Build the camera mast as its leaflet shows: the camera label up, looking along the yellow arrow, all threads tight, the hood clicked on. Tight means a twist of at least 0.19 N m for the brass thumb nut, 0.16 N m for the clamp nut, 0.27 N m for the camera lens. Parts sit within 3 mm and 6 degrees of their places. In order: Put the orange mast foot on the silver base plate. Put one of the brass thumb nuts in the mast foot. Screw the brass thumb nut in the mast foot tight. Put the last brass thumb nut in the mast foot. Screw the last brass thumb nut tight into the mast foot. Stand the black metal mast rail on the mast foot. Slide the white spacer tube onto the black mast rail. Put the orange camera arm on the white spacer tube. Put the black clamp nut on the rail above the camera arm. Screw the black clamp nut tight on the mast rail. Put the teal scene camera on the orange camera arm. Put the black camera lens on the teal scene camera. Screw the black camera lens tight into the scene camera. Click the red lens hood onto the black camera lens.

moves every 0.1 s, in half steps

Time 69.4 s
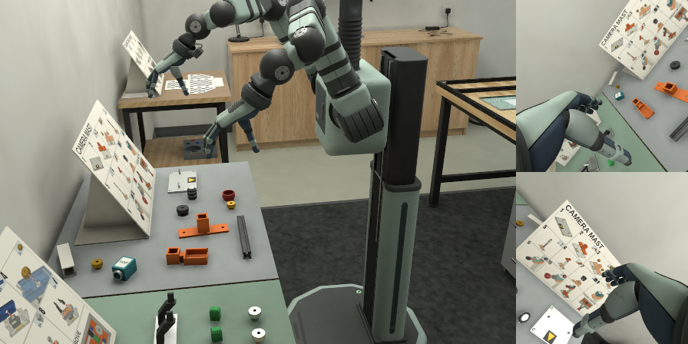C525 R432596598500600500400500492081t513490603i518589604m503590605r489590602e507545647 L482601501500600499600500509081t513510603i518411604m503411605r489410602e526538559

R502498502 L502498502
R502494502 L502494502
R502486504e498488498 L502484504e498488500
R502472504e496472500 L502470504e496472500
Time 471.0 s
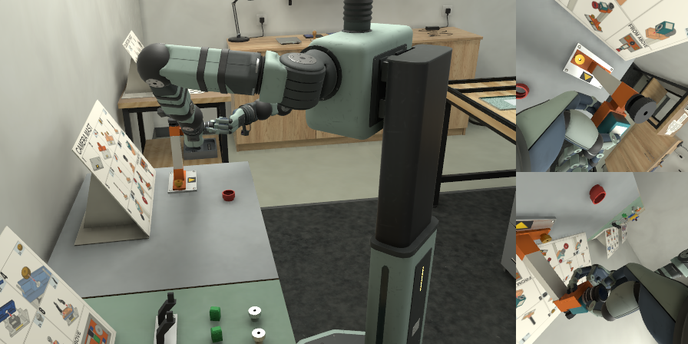C525 R456631622401496489511509401013t513522604i513556605m505538553r492536547e553585662 L443632619496501600504400501033t512486604i520441606m504441606r492463547e445559519

hold
hold
R502498498508500501500t503513497i501489497r500501500
R502498498523500503500t501505499i500495499
R502498496553502508500t499500500i500501500r500499500
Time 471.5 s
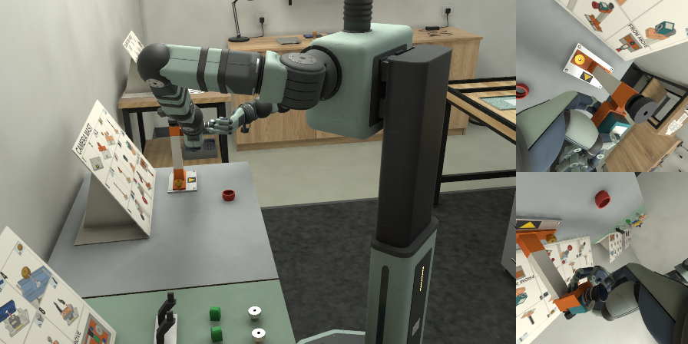C525 R456631622401495489510522403014t514521604i512557605m505538553r492536547e553582663 L443632619496501600504400501033t512486604i520441606m504441606r492463547e445559519

R502498496582504511500t499500500r500499500
R504498498594506511500t499500500i501501500
R504500498598506511500t499500500i501501500
R504500500598506509500t499498500i500502500
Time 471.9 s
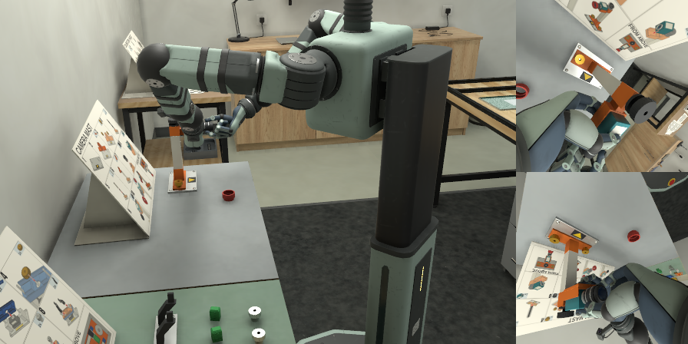C525 R457631622401494489502581441016t513519605i513559605m505538553r492535547e548562661 L443632619496501600504400501033t512486604i520441606m504441606r492463547e445559519

R502500500598506509500t499496499i500504500
R502500500598506511500t499496499i500503500
R502498500598506511500t500498500
R502498500598506511500m500499504r500499504
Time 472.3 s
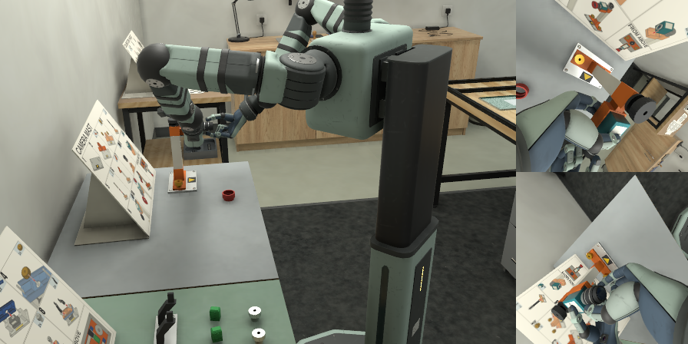C525 R457631622401495488494599511022t512516604i513562605m505538553r492535547e537549651 L443632619496501600504400501033t512486604i520441606m504441606r492463547e445559519

R502500500596506511500m500498506
R500500500596506511500i499501500m500499507r500499505
R500496498590506512500m500500505r500499505
R502496498556504510500m500501504r500500505
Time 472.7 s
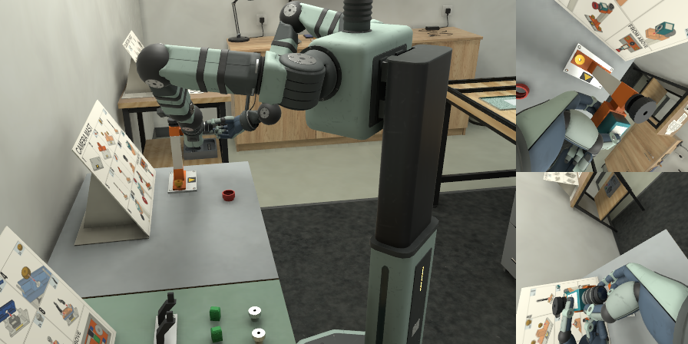C525 R457630622401496488488569571021t513516605i513562605m505536560r492534553e525553639 L443632618496500600504400501033t512486604i520441606m504441606r492463547e445559519

hold
Rr500500502
R502498500498502500500
hold
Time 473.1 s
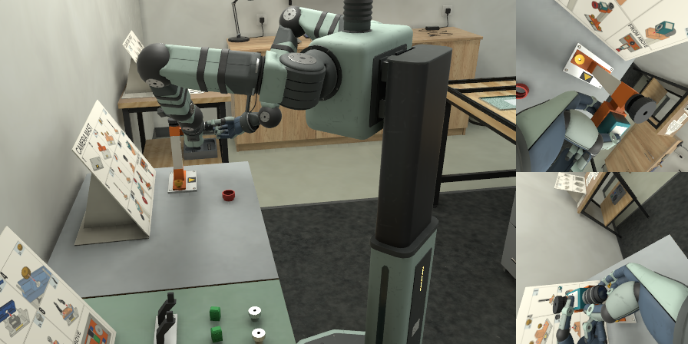C525 R457630622401495489488567573021t513516605i512563605m505537562r492534556e524556640 L443632619496501600504400501033t512486604i520441606m504441606r492463547e445559519

R502500498
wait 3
Rt500501500i500499500
Rt500505500i500495500
hold
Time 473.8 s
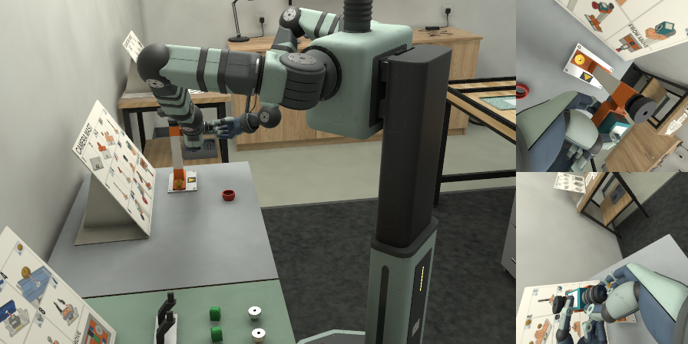C525 R457631622401495489488567573020t513517605i513562605m505537562r492534556e524557640 L443632619496501600504400501033t512486604i520441606m504441606r492463547e445559519

Rt500505500i500495500
Rt500505500i500494500
Rt500501500i500498500
Rt500507498i501492498r500500499
Rt501514496i502485496m500500497r500500497
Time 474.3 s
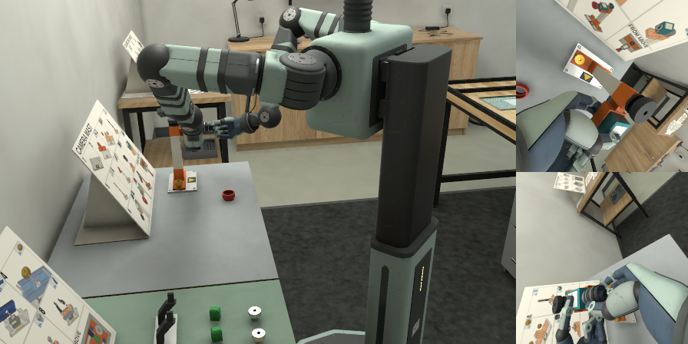C525 R457631622401495489488567573014t513521605i512558606m505537562r492534555e524557640 L443632619496501600504400501033t512486604i520441606m504441606r492463547e445559519

Rt502519494i503481494 Lm500517493
R504500500475500497500
R504502500441498493500t501519495i503481494m500500497r500500498
R504502500420496491500r500500498
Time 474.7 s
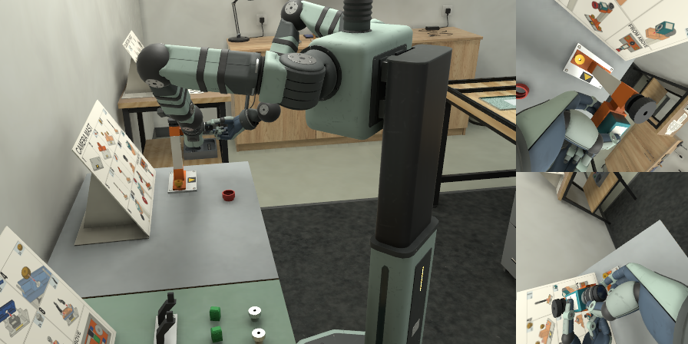C525 R456631622401495490491585551013t512521604i513556605m505537558r492534552e526551640 L443632619496501600504400501033t512486604i520441606m504440606r492463547e445559519

R504500500414494492500t502519494m500500497r500500498
R504498500425494493500m500500497r500500498
R502498500441496493500
R502498500449496494500i503483494m500500498r500500498
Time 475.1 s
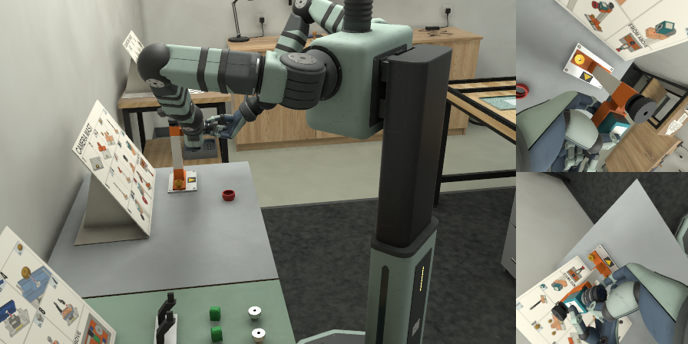C525 R456631622401495490495600502013t512521604i513555605m506537555r492534550e534548649 L443632619496501600504400501033t512486604i520441606m504441606r492463547e445559519

R504498498451496496500
R504498498451496496500i502483494m500501498r500501498
R502498500451496496500
R502498500451498494500
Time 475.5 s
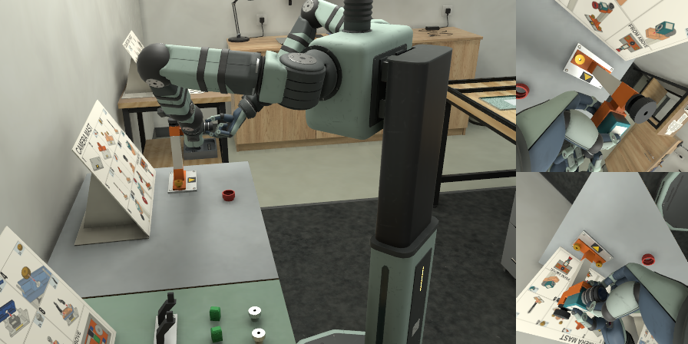C525 R456631622401495489499594465013t512521604i512556605m506538553r492535548e541553656 L443632619496501600504400501033t512486604i520441606m504440606r492463547e445559519

R502498500453498493500 Lt504465488
R502500498453496495500t504520494r500501499
R504500498453496495500
R504500500461498497500
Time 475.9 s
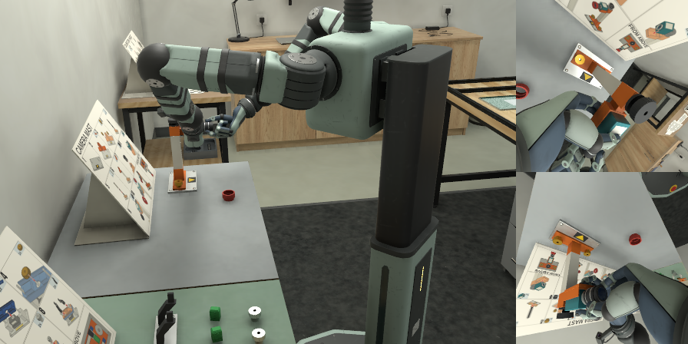C525 R457631622401495489504576435013t512521604i512556605m506538553r492536547e546560660 L443632619496501600504400501033t512486604i520441606m504440606r492463547e445559519

R502500500475498497500
R502498498482498498500
R502498498484500500500
R502500498484500500500
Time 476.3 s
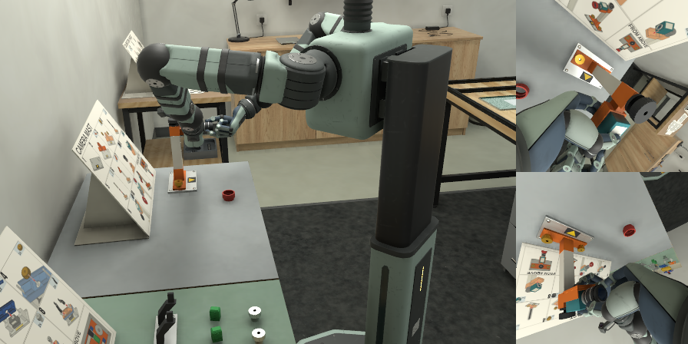C525 R457631622401495489505566425013t512521604i512556605m506538553r492536547e548564662 L443632619496501600504400501033t512486604i520441606m504440606r492463547e445559519

R502500500484498498500
R502500500475498497500
R502498498463498496500
R502498498453498495500
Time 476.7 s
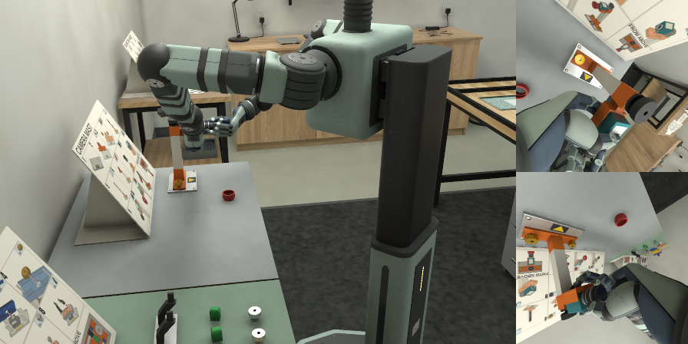C525 R457631622401495489507547412013t512521604i512556605m506538553r492536547e550570663 L443632619496501600504400501033t512486604i520441606m504440606r492463547e445559519

R502498498451496496500
R502500500461498497500
R502500500475498497500
R502498498484498498500
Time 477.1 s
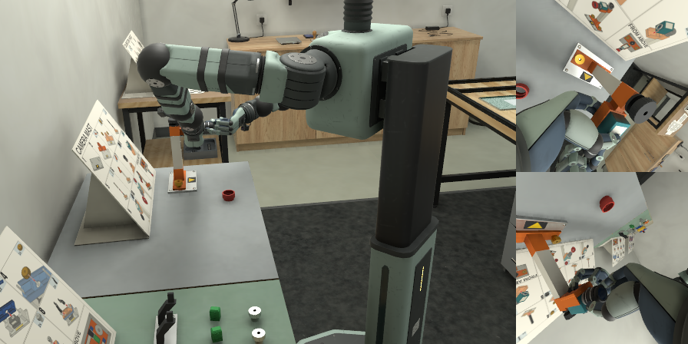C525 R457631622401495489510523403013t512521604i512556605m506538553r492536547e552580663 L443632619496501600504400501033t512486604i520441606m504440606r492463547e445559519

R502498498484500498500 Li498520493
R502498498484500498500
R502500498484498500500
R502500498490498499500 Lt504465488
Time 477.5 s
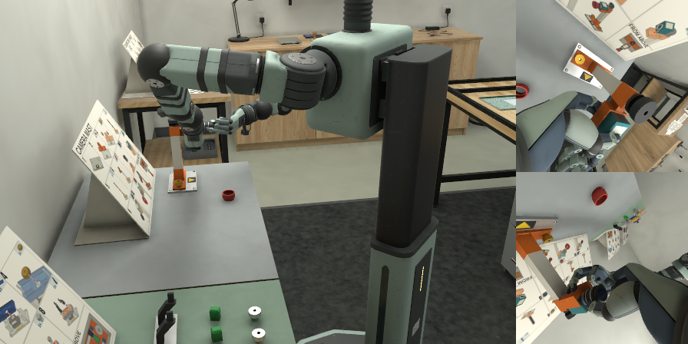C525 R457631622401495489511511401013t512521604i512556605m506538553r492536547e553584662 L443632619496501600504400501033t512486604i521441606m505441606r492463547e445559519

hold
R502498498498500500500
hold
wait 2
Rt505520494r500501500
